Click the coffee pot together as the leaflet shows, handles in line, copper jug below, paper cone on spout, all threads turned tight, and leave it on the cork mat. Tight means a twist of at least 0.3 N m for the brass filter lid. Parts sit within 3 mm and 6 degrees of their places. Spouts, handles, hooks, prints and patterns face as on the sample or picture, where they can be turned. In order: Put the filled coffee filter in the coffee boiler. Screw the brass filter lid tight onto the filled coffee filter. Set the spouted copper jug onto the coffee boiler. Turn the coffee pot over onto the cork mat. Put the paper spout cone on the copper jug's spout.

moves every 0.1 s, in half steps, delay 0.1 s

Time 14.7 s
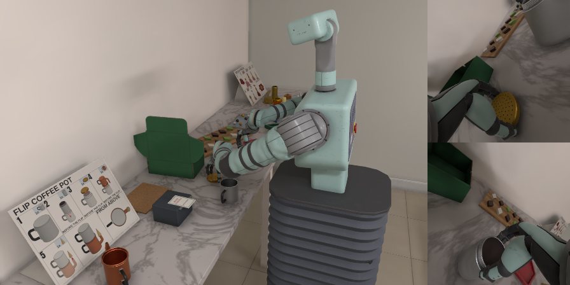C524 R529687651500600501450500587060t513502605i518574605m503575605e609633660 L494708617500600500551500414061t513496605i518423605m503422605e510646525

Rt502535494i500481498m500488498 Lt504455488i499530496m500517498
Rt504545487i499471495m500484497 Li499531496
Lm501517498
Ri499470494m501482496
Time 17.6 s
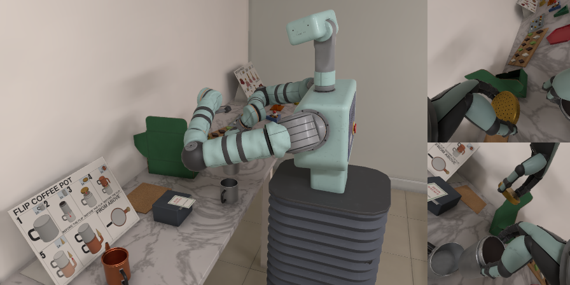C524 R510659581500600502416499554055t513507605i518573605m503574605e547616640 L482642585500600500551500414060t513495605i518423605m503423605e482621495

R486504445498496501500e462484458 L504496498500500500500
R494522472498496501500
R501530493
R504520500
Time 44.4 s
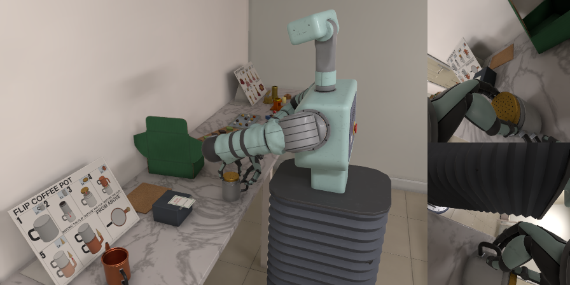C524 R527696584437572472541500409020t513523604i518555605m503556605e597637658 L511685579500600499597500523059t515496605i518424605m502424605e496629522

Lt501455488m502516498
hold
Lt500465494i499523498m501512499
Lt500488500i499508500m500504500
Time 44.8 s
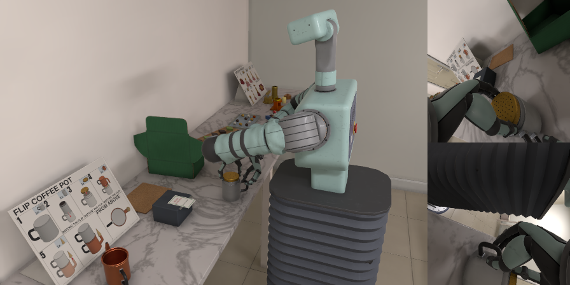C524 R527696584437572472541500409021t513523604i517556606m503556605e596637658 L511685579500600499597500523061t514497605i518424605m503423605e496629522

L501498497t501500500i500499500m499500500
Lt501501500i500499500m499499500
Lt501501500i500498500m500498500
Ri501500500 Lt500501500i500498500m500498500
L503496497500500500500t500505499i500495500m500495500
Ri500501500 Lt499510499i499493500m500491500
Lt498507500i499494500m501494500
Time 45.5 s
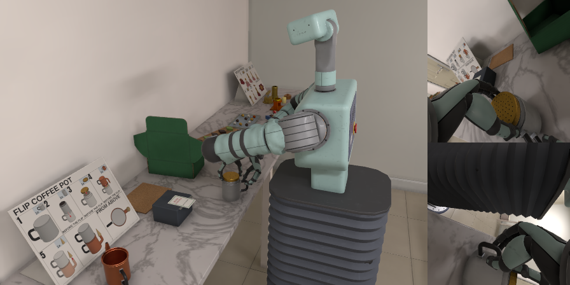C524 R527696584437572472541500409020t513523604i518555606m503556605e596637658 L511686579500600500597500523068t515501604i518420605m502420605e496629522

Lt498502500i500498500m501498500
L502484499500486500500i500502500m501502500
L502468499500468500500t499498500
L502472499500440500500t500499500
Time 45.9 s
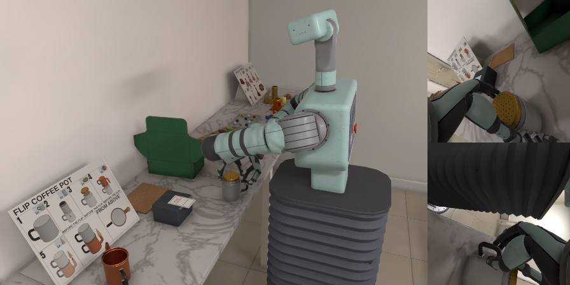C524 R527696584437572472541500409021t513523604i518556605m503556605e597637658 L511683579500600500595500530078t513506604i518416605m503415605e496622526

L499486498500412500500
L499494498500398500500
L499496498500394500500e524472535
L501496497500394500500
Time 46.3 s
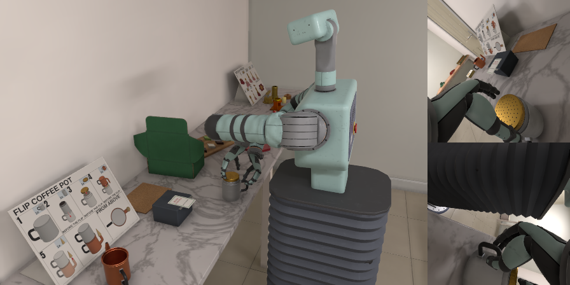C524 R527696584437572472541500409021t513523604i518556605m503556605e596637658 L511681579500600500555500583077t513505604i518416605m504416605e500611536

L500496496500394500500
L500496496500394500500
L498498496500394500500
L498498496502394499500e472520467
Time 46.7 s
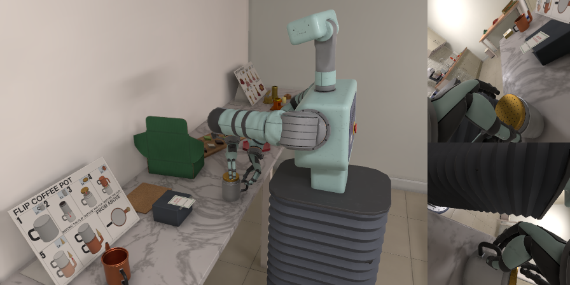C524 R527696584437572472541500409021t513523604i518556605m503556605e596637658 L511681579500600500476500597077t513505604i518416605m504416605e500610536

L500498496502396499500e461534447
L501498493500396500500
L501498493500394500500
L502496495502394499500
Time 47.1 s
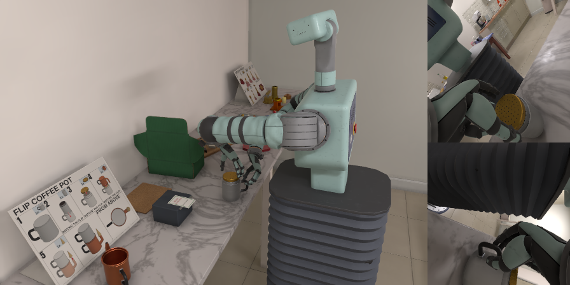C524 R527696584437572472541500409021t513523604i518556605m503556605e596637658 L510681579499600499413500549077t513505604i518416605m504416605e491614522

L502496495502394499500
L502498495500396500500
L502498495500396500500
L502498495502400499500e475476430
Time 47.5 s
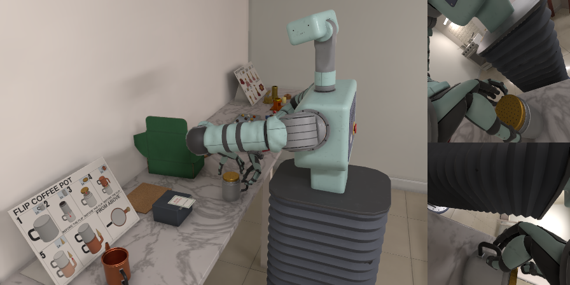C524 R527696584437572472541500409021t513523604i518556605m503556605e597637658 L510681578500600498405499470077t513505604i518416605m504416605e482614504

L502498495503408501500
L505498496503442501500
L505496498502480499500
hold
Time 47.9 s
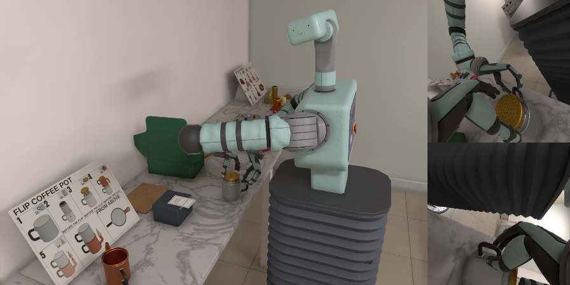C524 R527696584437572472541500409021t513523604i518556605m503556605e597637658 L511681578500600499435500424077t513505604i518416605m504416605e480608497

hold
L501506497
L500516496
L501518497
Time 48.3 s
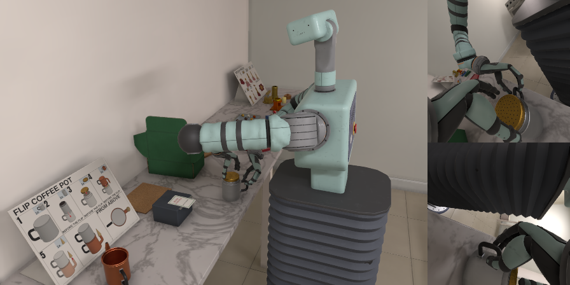C524 R527696584437572472541500409021t513523604i518556605m503556605e597637658 L511682578500600499435500424077t513505604i518416605m504416605e480609497

L501514497
L501506497
hold
hold
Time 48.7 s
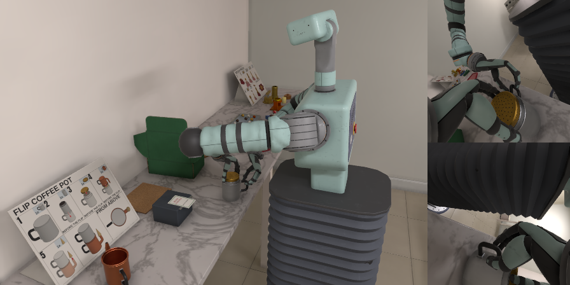C524 R527696584437572472541500409021t513523604i518556605m503556605e597637658 L510685578500600499435500424077t513505604i518416605m504416605e480611497

Lt500494500i500505500m500505500
hold
Lt500494500i500505500m500505500
Lt499494500i500499500m500505500
Lt499494500i500499500m500505500
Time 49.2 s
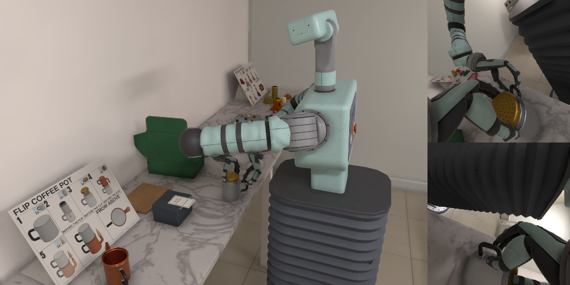C524 R527696584437572472541500409021t513523604i518556605m503556605e597637658 L511685578500600499435500424065t513499604i518420605m504422605e480611497

Lt500492501i500505501m500502500
Lt501475498i499518500m500508499
Lt503460492i499527498m500514498
Lt504455489i499530497m500517498
Lt504455488i499530496m500517498
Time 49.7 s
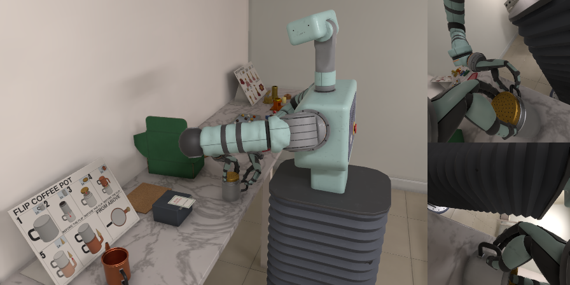C524 R527696584437572472541500409021t513523604i518556605m503556605e597637658 L511685578500600499435500424060t513496605i518423606m503423605e480611497

hold
Lm501517498
hold
L502498499500514500500
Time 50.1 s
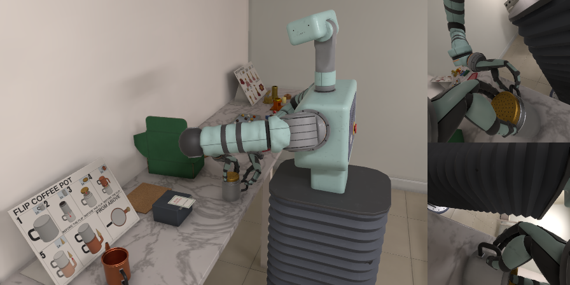C524 R527696584437572472541500409021t513523604i518556605m503556605e597637658 L511685578500600499435500424060t513495605i517423606m503423605e480611497

L502498499502540499500
L501500497502564499500
Ri500499500 L499500498500584500500
L499500498500596500500e526516574
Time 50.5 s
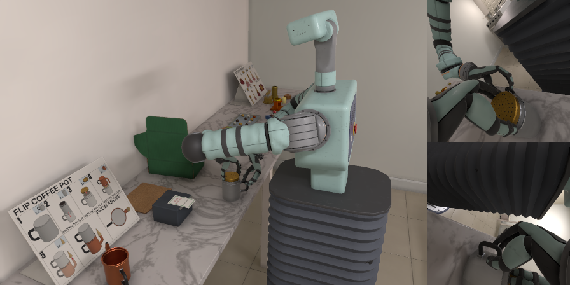C524 R527696584437572472541500409021t513523604i518557606m503556605e597637658 L510685578500600500408500461060t514495605i517423606m503423605e483618503

L502502499500602500500
Ri500498499 L502502499500606500500
L502502499500608500500
L502502499501600502500e548494579
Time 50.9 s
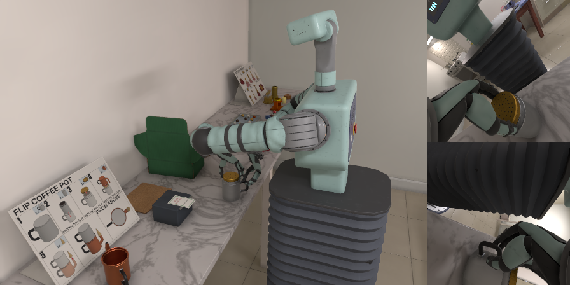C524 R527696584437572472541500409021t513523604i518556605m503556605e597637658 L510686579501600500408501538060t514495605i517423606m503423605e492619522

L501502497499588503500
Ri500498500 L499502498499568503500t502456487
L499500498498546501500
L498500496498530501500
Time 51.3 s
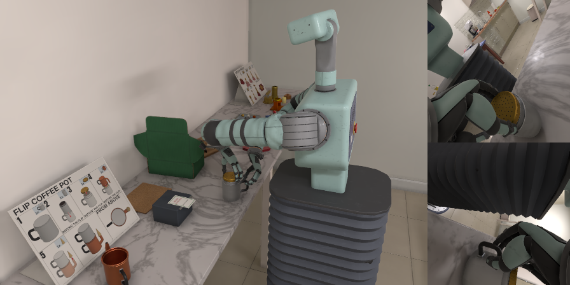C524 R527696584437572472541500409021t513523604i518556605m503556605e596637658 L511686579501600500440501580060t514495605i517423606m503423605e498618532

L498502496501526502500
Ri501499500 L501500497501526502500
L501498497500498500500
hold
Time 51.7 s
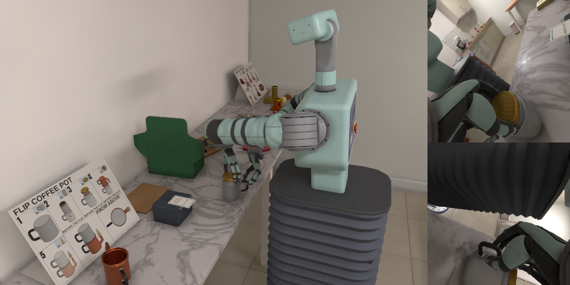C524 R527696584437572472541500409020t513523604i518555605m503556605e596637658 L511686579501600500449501586060t513495604i517423606m503423605e500618533

hold
Ri499501500
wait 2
L501498497500520500500
L501498497500546500500
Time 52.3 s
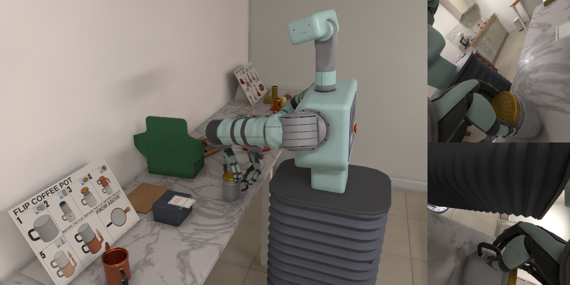C524 R527696584437572472541500409021t513523604i518556605m503556605e597637658 L510686579501600500449501586060t513495604i517423606m503423605e500618533

L503498497500564500500
L503498497501574502500
L503498497501576502500
L503498497500576500500
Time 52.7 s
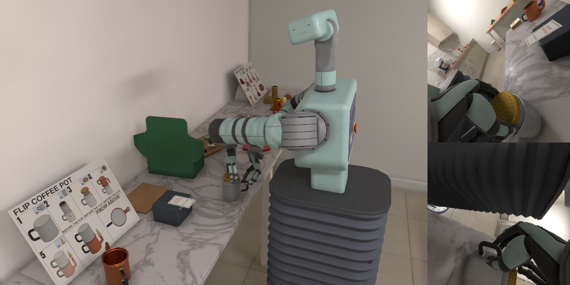C524 R527696584437572472541500409021t513523604i518556605m503556605e597637658 L511686579501600500497500600060t513495604i517423606m503423605e502618536

L503498497500576500500e500502500
L503498497498576501500
L503498497498562501500e494504492
Ri501498500 L501498497500540500500
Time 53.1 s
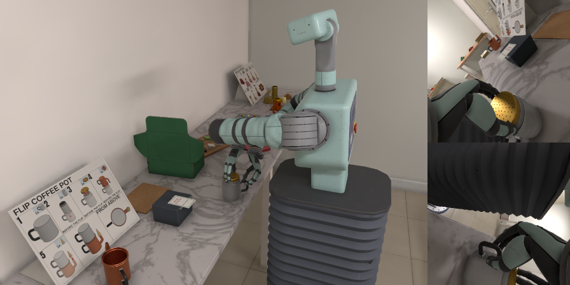C524 R527696584437572472541500409021t513523604i518557606m503556605e596637658 L511686579500600498552501585060t513495604i517423606m503423605e501619534

L501498497500528500500
L501498497500524500500t500456488i500530496e495500494
Ri500496499 L502498495500524500500e494494496
L502498495500526500500
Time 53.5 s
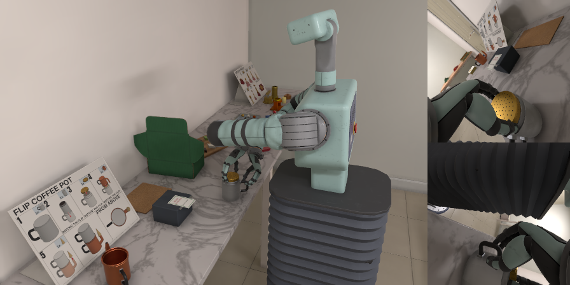C524 R527696584437572472541500409022t513523604i519558606m503556606e596637658 L511686579500600498570501572060t516496605i518423606m503424605e500618533

L501498497500496500500
Ri499495498 Lt497455488m502516498
hold
R501496497i499496499 L501496497
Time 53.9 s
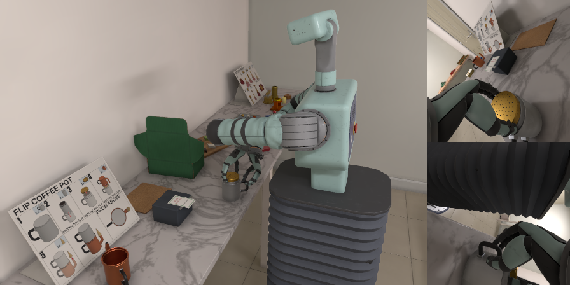C524 R527696584437572472541500409021t513523604i518556605m503556606e596637658 L511686579500600498570501571060t514496605i518423606m504423605e500618533

hold
L500498496500502500500
L500498496500516500500
Ri500495499 L502498495501534502500
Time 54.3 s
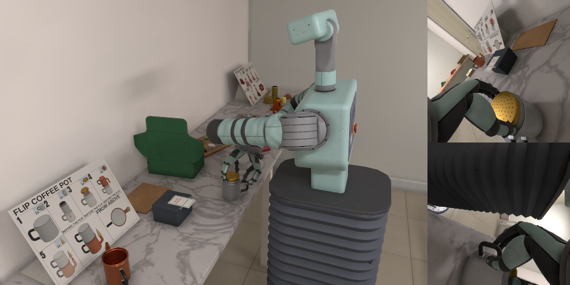C524 R527696584437572472541500409021t513523604i518557605m503556606e596637658 L511686579501600498572501570060t513496604i519423606m504423605e500618533

L501500493501530502500e492522482
L502498495
hold
Ri500494499
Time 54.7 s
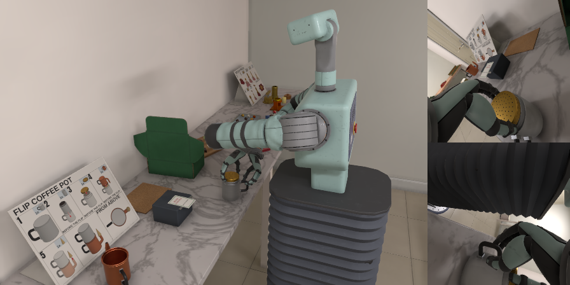C524 R527696584437572472541500409021t513523604i518557606m503556606e596637658 L511685579500600499582501558060t514496605i518423606m504423605e498620531

Ri500493498 L500500496500502500500
L500500496500514500500
L502498495500526500500
L502498495500522500500
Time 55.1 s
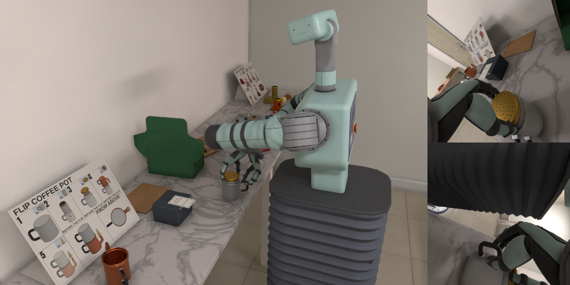C524 R527696584437572472541500409021t513523604i518557605m503556606e596637658 L511685579500600499587501550060t514496605i518423606m504424605e498622529

Ri499493498
L500500496500504500500
hold
Ri500492499
